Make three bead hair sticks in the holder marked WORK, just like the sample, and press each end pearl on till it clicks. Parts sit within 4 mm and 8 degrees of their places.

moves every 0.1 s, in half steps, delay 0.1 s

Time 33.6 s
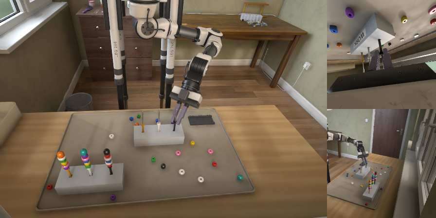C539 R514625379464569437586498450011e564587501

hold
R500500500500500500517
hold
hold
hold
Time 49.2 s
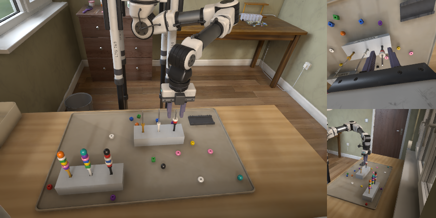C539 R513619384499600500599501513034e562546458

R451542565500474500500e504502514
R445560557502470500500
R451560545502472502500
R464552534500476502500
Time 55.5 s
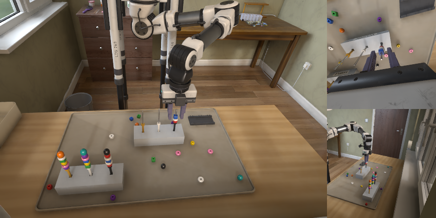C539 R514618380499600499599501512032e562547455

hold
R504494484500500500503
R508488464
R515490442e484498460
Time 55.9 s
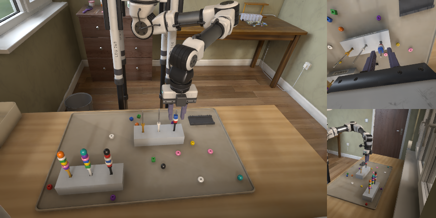C539 R515617378499600499599501512032e562547454

R523498424e483504452
R533516418e481520444
R541534418e483530448
R545542421e481536448
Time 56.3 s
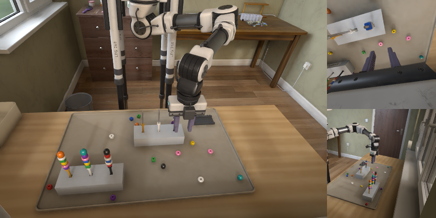C539 R519618364499600500599501512035e558549444

R545544423e477538444
R543544422e473538444
R543544424e469536444
R537542434
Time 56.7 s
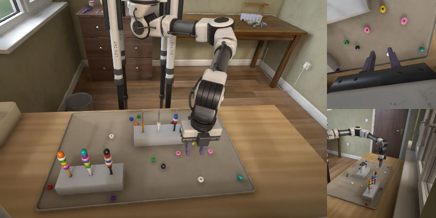C539 R530628345498600500599502513035e553557432

R529538448
R518532468
R510524484
R504512494
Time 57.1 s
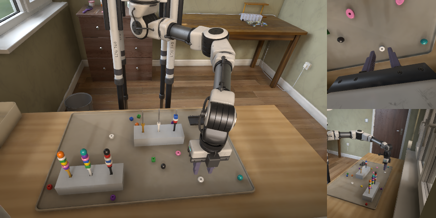C539 R535636335498600500599502513035e547564423

R502504498
hold
hold
R500518498
R500534496
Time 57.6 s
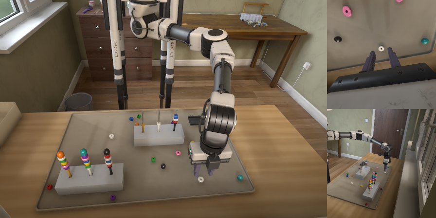C539 R535637335498600500599502513035e547565423

R498536496
R498528498e498508496
R500518500
R500508500
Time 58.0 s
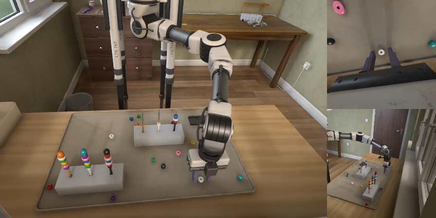C539 R535644334498600500599502513035e546569422

hold
hold
R500500500500500500465
hold
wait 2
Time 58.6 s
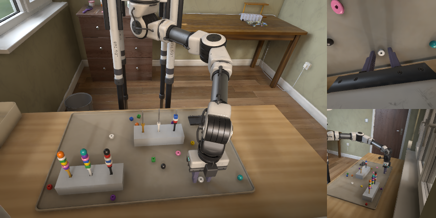C539 R535645334498600500599502513035e546569421

hold
hold
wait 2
R500498502
R498484506
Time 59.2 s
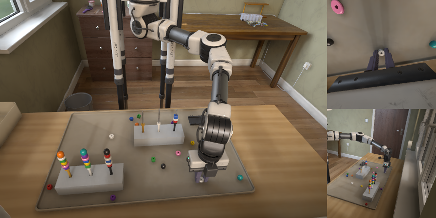C539 R535645334498600500599502513018e546569421

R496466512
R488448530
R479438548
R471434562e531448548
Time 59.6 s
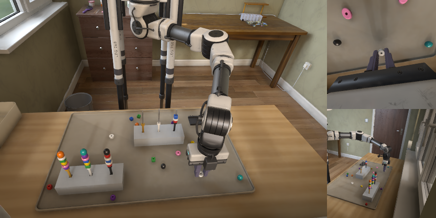C539 R534638337498600499599502513018e549565425

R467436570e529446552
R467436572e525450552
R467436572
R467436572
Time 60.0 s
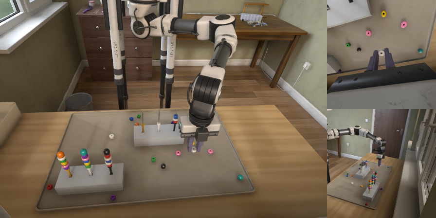C539 R527624351499600499599501512018e555554436

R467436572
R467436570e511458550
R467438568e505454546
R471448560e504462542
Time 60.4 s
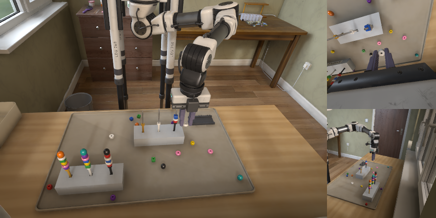C539 R520610367499600499599501512018e559545448

R477458550
R484476536
R488490524
R494498512
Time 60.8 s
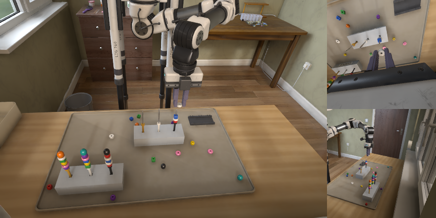C539 R515601378499600499599501512018e560539456

hold
hold
R500514506
R500526510
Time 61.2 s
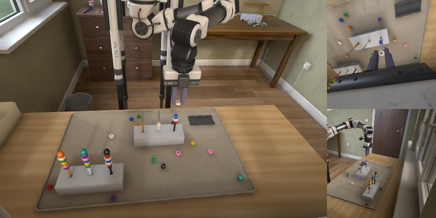C539 R514601379499600499599501512018e560539457

R500530508
R500530502
R500526500e502506498
R500522500
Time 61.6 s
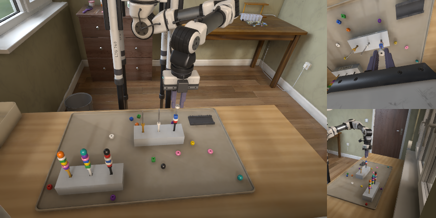C539 R514607381499600499599501512018e561542457

R498524498
R498528496
R498524496
R500518498
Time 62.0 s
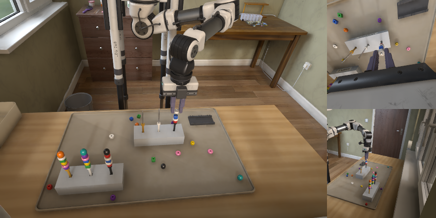C539 R514612380499600499599501512018e561544456

R500510500
R500504500500500500517
R500502500
hold
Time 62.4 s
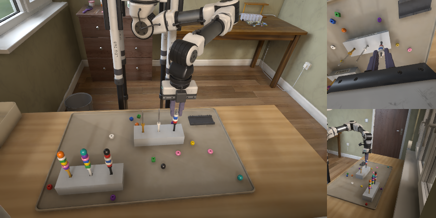C539 R514615380499600499599501512018e562545455

hold
hold
hold
hold
R498490482
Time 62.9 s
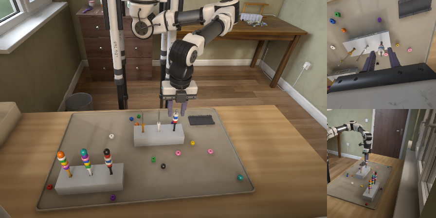C539 R514615380499600499599501512035e562545455

R494480462e488490472
R481476448500508500500e479488452
R465476444500520500500
R443480447500528500500
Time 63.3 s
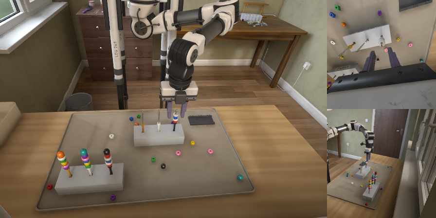C539 R512612373499600500599501510035e559544449

R427486453500534500500
R420490459500536500500e461500432
R418490459498536500490e457496435
R418490459498536500500e453500435
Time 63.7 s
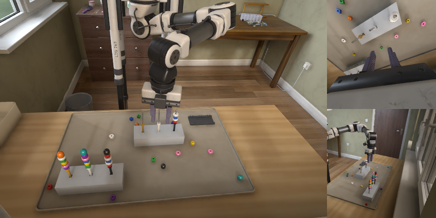C539 R498608363499600500599501486035e551545434

R418492459500536500500e449504435
R418492459500536500500e445508435
R416490459500536500500e443504441
R416490459498536500500
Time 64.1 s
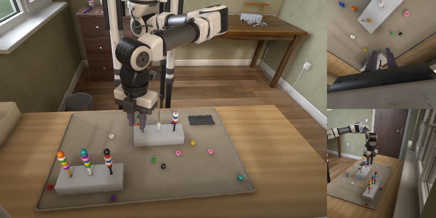C539 R480606354499600500591501460025e540545420

R418490461498536500500
R418490461500536500500
R418492459500536500500e427502453
R418492459500536500500
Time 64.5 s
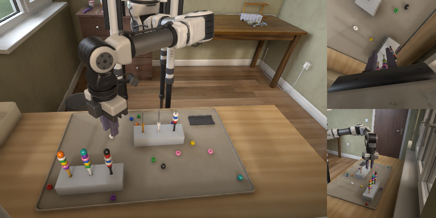C539 R462604345499600501577501436025e526547408

R418490459498536500500
R418490459498536500500
R418490461498536500500e414504469
R420494463500536500500e412506475
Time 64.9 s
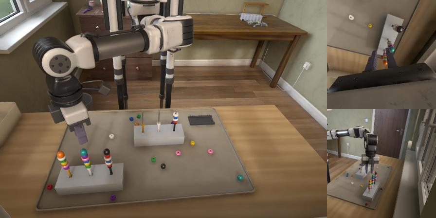C539 R447602337499600501559501420025e508549398

R426500463500536500500e412510479
R436512467498536500500e422514483
R444524471498536500500e430518487
R452550475498534500500
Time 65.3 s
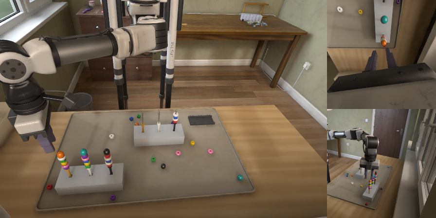C539 R430602329499600501535502406025e489551393

R458578480498530502500
R474598488500524500500
R490602494500520500500e490552496
R498592498498518500500e502542498
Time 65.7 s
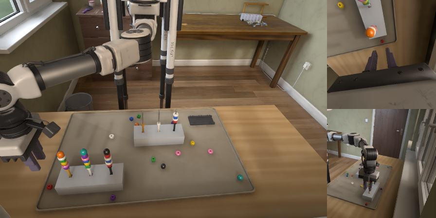C539 R420618324499600501510501400025e478560391

R500578500498516500500e502538498
R500556500e500530500
R500536500e500514500
R500516500500500502500e502504500
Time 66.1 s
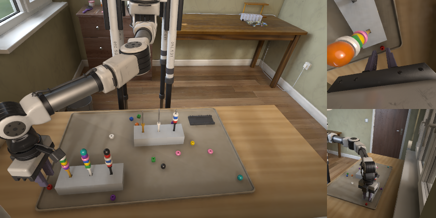C539 R420635323499600501499501400025e478569391

Re502500500
R500498500500500500500
hold
R500502500
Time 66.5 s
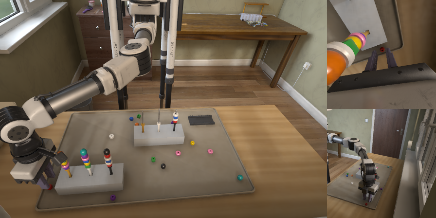C539 R420637323498600501499501400025e478569391

R498516498
R496532498
R496536500
R500530500
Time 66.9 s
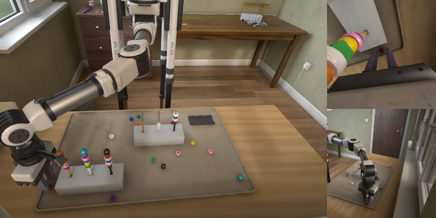C539 R419641323499600501499501400025e477571391

R502518500
R500510500
hold
hold
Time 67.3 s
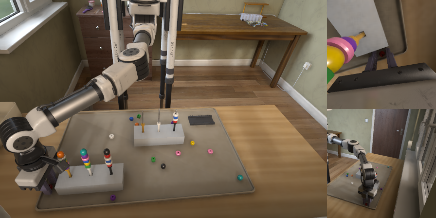C539 R419645323499600501499501400025e476574391

R500500500500500500475
hold
hold
hold
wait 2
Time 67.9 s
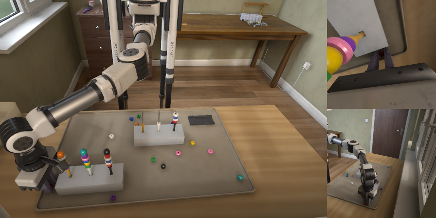C539 R419645323499600501499501400014e476574391

R500496500
R502478500
R502456500
R502428500
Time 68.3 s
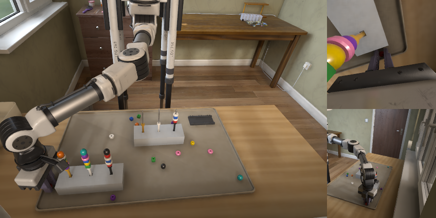C539 R419644323499600501499501400014e477573391

R500408500e504452500
R502394500e500442500
R506392504e506440504
R522398514
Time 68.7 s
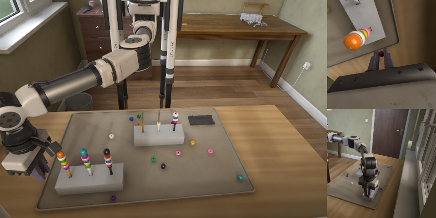C539 R420625323499600501499501400014e478563391

R540408524
R564432537502502500500
R581456547e604470521
R591478553e612474529
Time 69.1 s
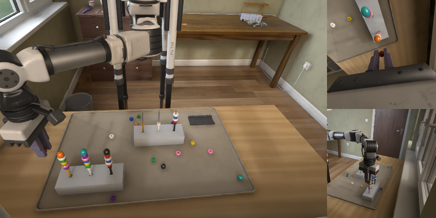C539 R428605328499600500498500400014e490553393

R593492555e610484535
R595498555e606490541
R595498557e603492549
R595498557502502500500e597498553
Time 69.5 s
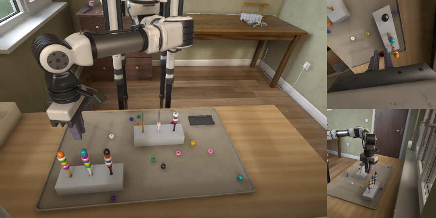C539 R445602338499600500498500400014e514548401

R595500555e591496559
R595500555e587496565
R595498557e583496571
R595496557
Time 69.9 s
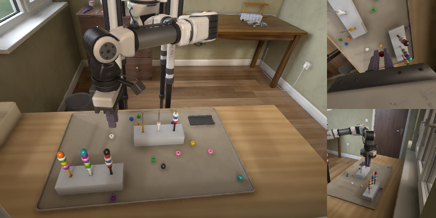C539 R466601351499600500497500400014e534547413

R595496555500502500500
R595498555e567504583
R595496557e559502585
R593496557e553504587
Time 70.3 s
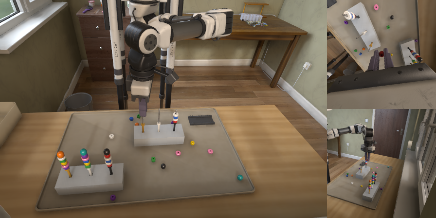C539 R489600365499600499496499400014e550548431

R589496553e547506587
R579498547502502500500e535506574
R566502537e527510562
R544508525e518510542
